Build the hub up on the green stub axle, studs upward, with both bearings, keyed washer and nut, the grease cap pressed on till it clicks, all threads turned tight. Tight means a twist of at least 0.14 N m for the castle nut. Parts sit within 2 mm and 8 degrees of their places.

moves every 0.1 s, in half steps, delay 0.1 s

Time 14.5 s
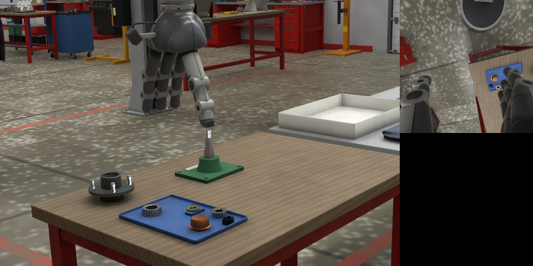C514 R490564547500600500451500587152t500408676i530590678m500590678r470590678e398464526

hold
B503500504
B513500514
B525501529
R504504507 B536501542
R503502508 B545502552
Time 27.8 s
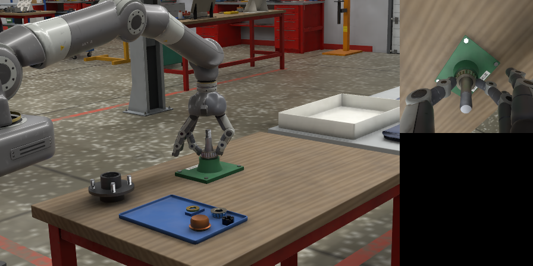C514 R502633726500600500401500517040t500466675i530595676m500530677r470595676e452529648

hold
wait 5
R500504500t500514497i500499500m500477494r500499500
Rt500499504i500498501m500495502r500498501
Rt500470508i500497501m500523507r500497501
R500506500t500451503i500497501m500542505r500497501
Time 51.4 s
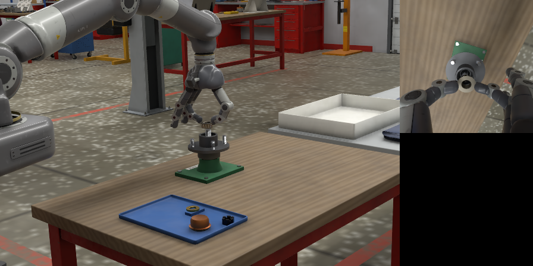C514 R501613726500600500413500550031t500472659i530595677m500526660r470595676e448517647

hold
hold
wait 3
R501502498
R505506494
R503508497
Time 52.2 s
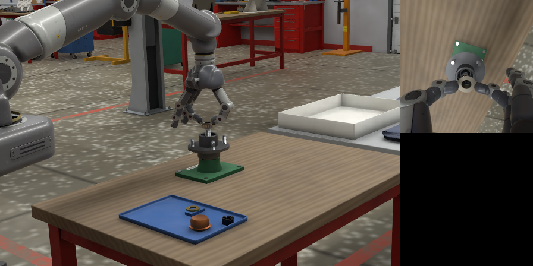C514 R501613726500600500413500549031t500472659i530595677m500526660r470595676e448517647

R501510498
R500514500
R500516500
R500518500
R500516500
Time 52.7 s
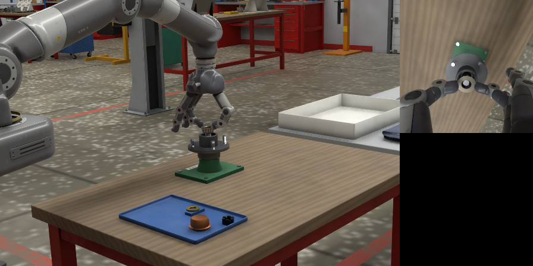C514 R502617725500600500413500550031t500472659i530595677m500526660r470595676e449518647

R499514498
R500512500
R500508500
hold
hold
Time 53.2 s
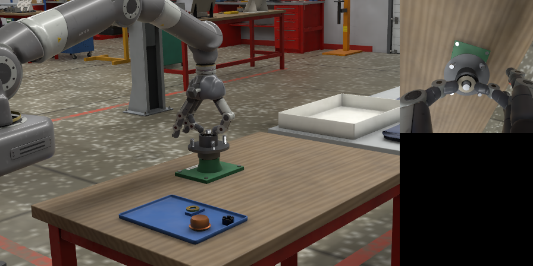C514 R502621725500600500413500550031t500472659i530595677m500526660r470595676e449520647

hold
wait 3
Rt500504498m500494498
Rt500499500m500499500
Rt500498500m500502500
Rt500497500m500503500
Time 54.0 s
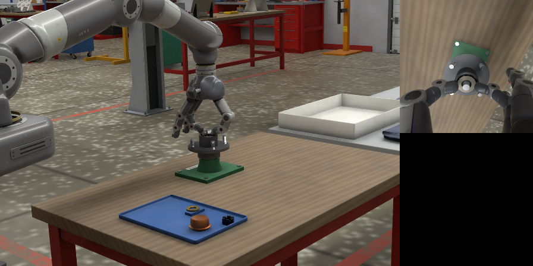C514 R502620725500600500413500550031t500472658i530595677m500526661r470595676e449520647

Rt500496500m500505500
Rt500494500i500514492m500505500r500514493
Rt500496500i500521488r500520489
Ri500521486r500519488
Ri500513490r500515489
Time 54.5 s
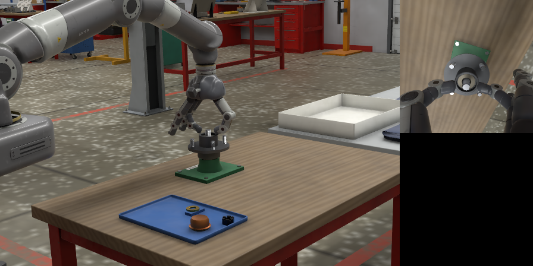C514 R502620725500600500413500550043t500466658i530612668m500532661r470610668e449520647

Rt500499500i500508493r500511492
Ri500510491r500507494
Rr500504497
R499496498t500502499i500506494m500499499r500502498
R500476492t500502500m500498500
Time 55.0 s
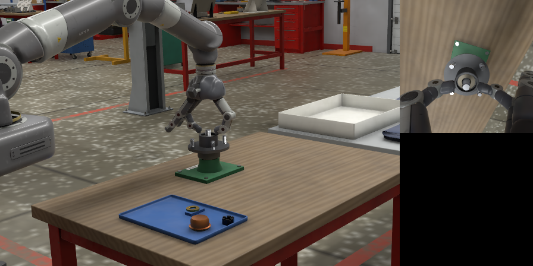C514 R502620725500600500413500550044t500465658i530620661m500533661r470624657e449520647

R499458482m500498500
R494464454500502500500t500501500
R488486426500504500500i500505496
R486500410500506500500
R485508400499508502500
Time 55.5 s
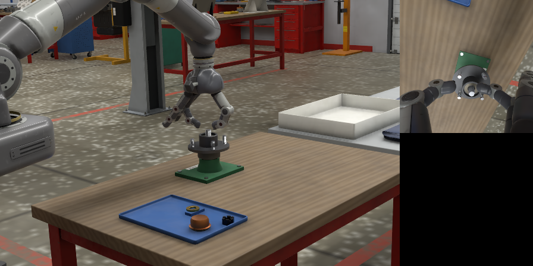C514 R500614713501600501414501551040t500467658i530620661m500531660r470624657e449505640

R486516396499508502500i500504497
R486522396498508501500
R484524396498508501500
R484526396499508502500i500501499
R486530396499508502500
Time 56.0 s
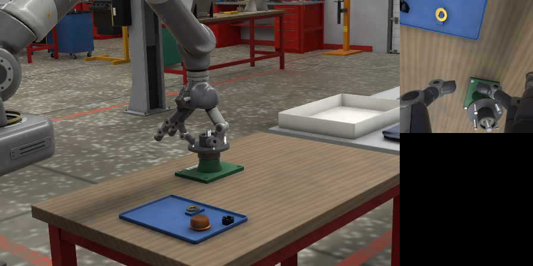C514 R496620684501600500418500558040t500467658i530625657m500531660r470624657e448488625

R486532398500506500500
R485536400500506500500
R485538402498508501500
R486542404498508501500
R488544410500508500500
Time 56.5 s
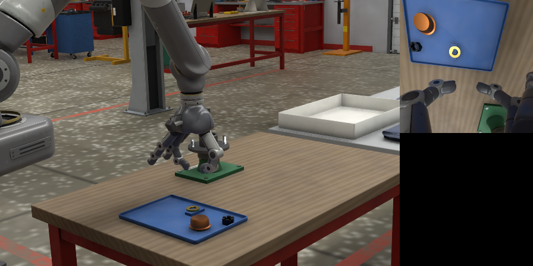C514 R492630655500600500423500564040t500467658i530625657m500531660r470624657e450482614

R489544428
R492542452498502501500
R497530476
R500512492
R499502496500500500500
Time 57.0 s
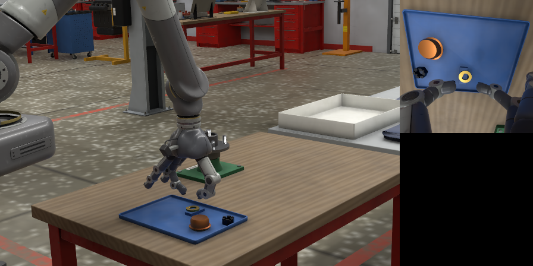C514 R490640641500600500425500566040t500467658i530625657m500531660r470624657e454484610

Re495500506
hold
hold
hold
hold
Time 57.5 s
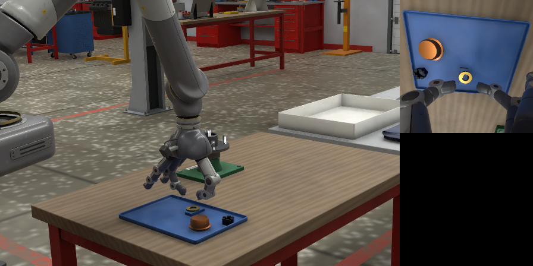C514 R490640641500600500425500566040t500467658i530625657m500531660r470624657e454484611

hold
R500520500
R502538499
R502538499
R500528500
R498514501
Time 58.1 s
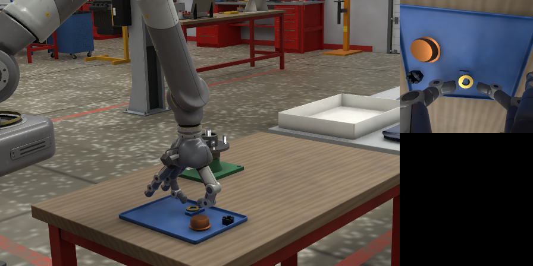C514 R490646641500600500425500566040t500467658i530625657m500531660r470624657e457488613

R500504500
hold
hold
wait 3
Rt500509500m500491500
Rt500512500m500488500
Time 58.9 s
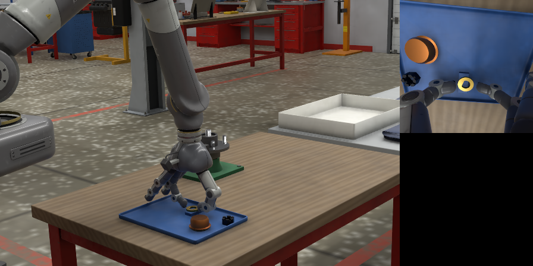C514 R490648641500600500425500566040t500467658i530625657m500531660r470624657e458490614

Rt500511500m500488500
Rt500507500m500494500
Rt500498498i500499501m500496497r500499501
Rt500500496i500493506m500492495r500494505
Rt500502496m500489494r500493506
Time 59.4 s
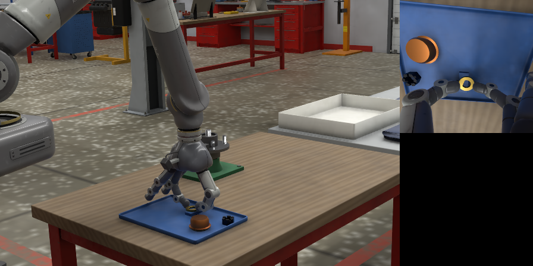C514 R490648641500600500425500566025t500475660i530625657m500523661r470624657e458489613

Rt500504497i500492506m500492496r500492506
Rt500507497i500492506m500491497r500492506
Ri500492506r500492506
Ri500492505r500492505
Ri500492505m500490496r500492505
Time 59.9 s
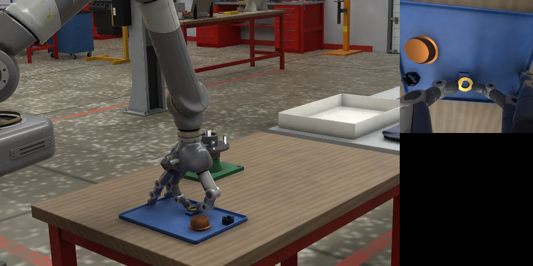C514 R490648641500600500425500566025t500473658i530613666m500521660r470613666e458490614

Rt500507497i500492505r500492505
R500496500i500492505r500492505
R500488500i500492505r500492505
R500476500500502500500i500493503r500492504
R501464502500504500500
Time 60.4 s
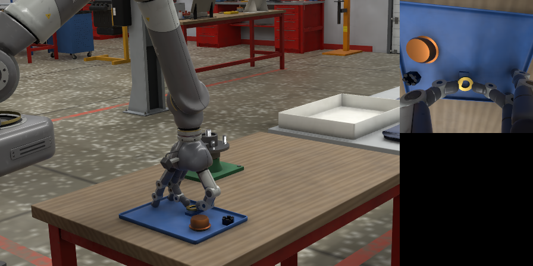C514 R490647641500600500425500566025t500473658i530601674m500521660r470601674e457489613

R501450510500520500500
R504436522500546500500i500497501r500498501
R505434536500564500500
R507438550500570500500
R510444560498570501500
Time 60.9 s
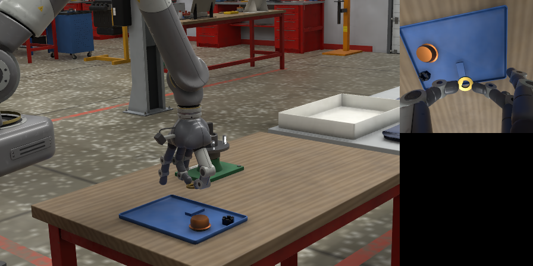C514 R491632646501600501450500586025t500473658i530595676m500521660r470595676e448480613

R509452566499568502500
R510460570501570502500
R511466572500570500500
R510470574500570500500
R510474576500570500500
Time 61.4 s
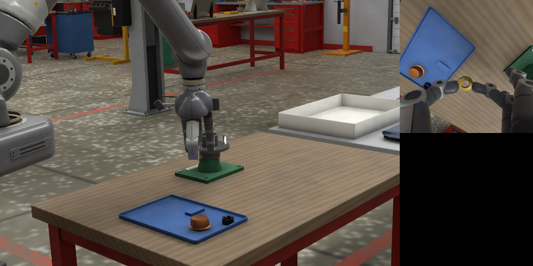C514 R493619664500600500517500599025t500473658i530594676m500521660r470595676e438479623

R513476578500570500500
R513480580500568500500
R511484580500568500500
R511486580499570498500
R511488580499570498500
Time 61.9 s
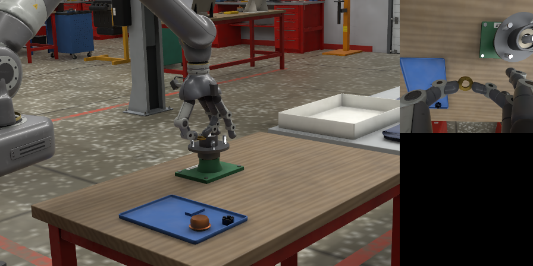C514 R496613686499600500575501566025t500473658i530594676m500521660r470595676e433487637

R511492580502570499500
R511496580502570499500
R513498580502570499500
R512504582501570498500
R513510580501568498500
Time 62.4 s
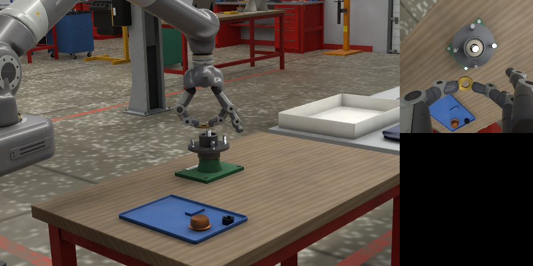C514 R500611709499600500600501502025t500473658i530594676m500521660r470595676e430503651

R510518568502552499500
R509526550502526499500
R506522527
R503510510502500499500
R501500502
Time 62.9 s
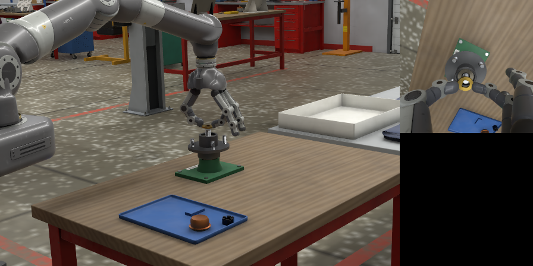C514 R502616725500600499593500463025t500473658i530594676m500521660r470595676e434522658

hold
hold
hold
hold
hold
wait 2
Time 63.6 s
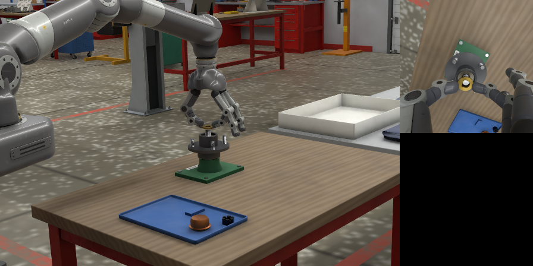C514 R502616725500600500593500464025t500473658i530594676m500521660r470595676e434522658

R500504500500508500500
R500510500500516500500
R500514500
R500514500
R500514500
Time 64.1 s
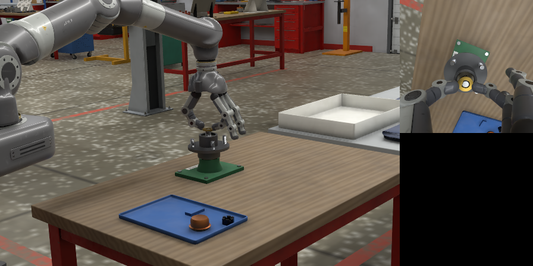C514 R502618725500600500590500457025t500473658i530594676m500521660r470595676e434523658

R500514500
R501508502
hold
hold
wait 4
R500500500500502500500t500503499m500495498
